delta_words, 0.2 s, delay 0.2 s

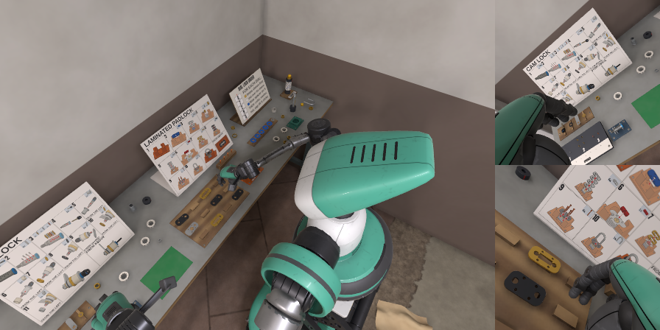R -90 1051 748, -3 100 4, -83 -4 56, 40, tips 15 19 125, 24 74 125, 6 75 125, -10 40 66, -21 39 58. L -275 746 157, 0 100 0, 82 0 -57, 96, tips 15 12 123, 21 -106 124, 4 -106 125, -13 -107 122, -28 -104 102. Base. Camera 1127, 0 77 64, 100 0 0

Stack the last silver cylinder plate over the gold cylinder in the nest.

R left 62 down 5 near 73 ccw 1 open 1t500500500i500500500m500500500r500500500l501500501 L right 0 B500500500
